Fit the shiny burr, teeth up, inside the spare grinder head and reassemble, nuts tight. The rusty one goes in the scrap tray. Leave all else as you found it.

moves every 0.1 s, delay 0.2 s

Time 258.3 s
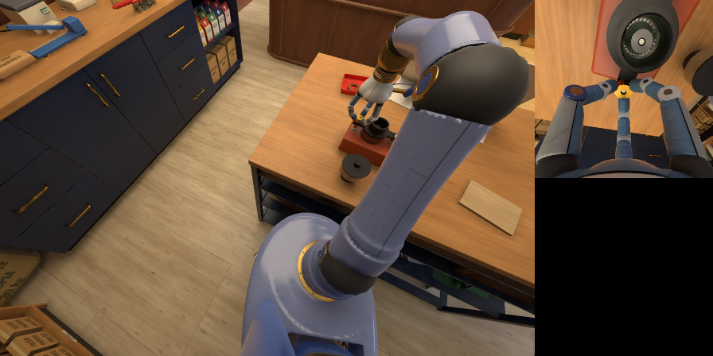C562 R579624374500600500431500428019t500482646i515508646m485509646e556541299 E508562

R501500499499553501500
R501500499500555500500t500511496i486493493m513491493
R501500499500555499500t500512495i485492492m515490491
R501500499499555500500
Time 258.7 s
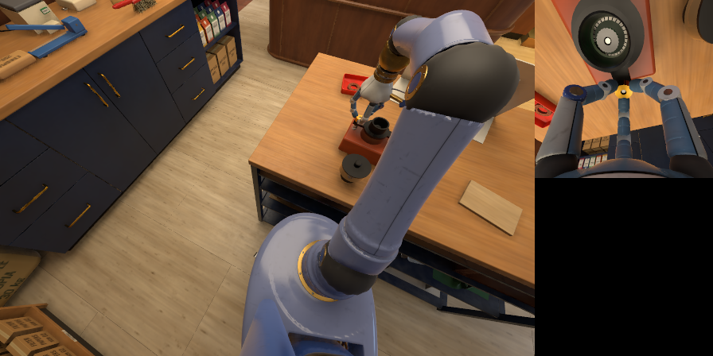C562 R579624374500600500401500487019t500482646i515508646m485509646e554541299 E508562

R500500499499555500500
R500500499499555500500
R500500499500555500500
R501500499500555500500
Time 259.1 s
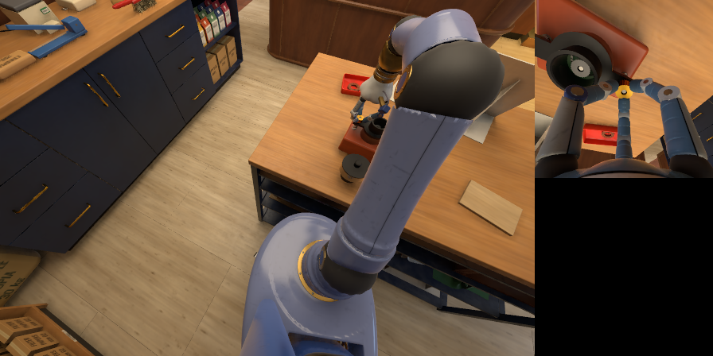C562 R579624374500600500429500571019t500483646i515509646m485509646e550541301 E508562

R501500499500554500500
R501500499499555500500
R500500499499555500500
R500500500500551500500e489502505
